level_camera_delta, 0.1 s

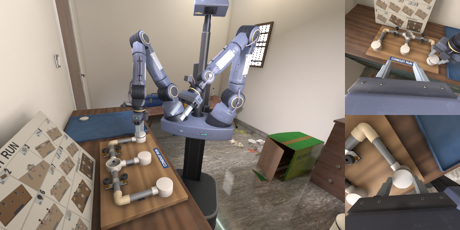R -163 406 765, 0 100 0, 10 0 99, 58. L 32 256 659, -58 72 -39, -57 -1 82, 60. Base. Camera 478, 1 36 93, 100 -4 0

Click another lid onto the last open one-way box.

R499508501500500500490 L500500500500500500500 B500500500
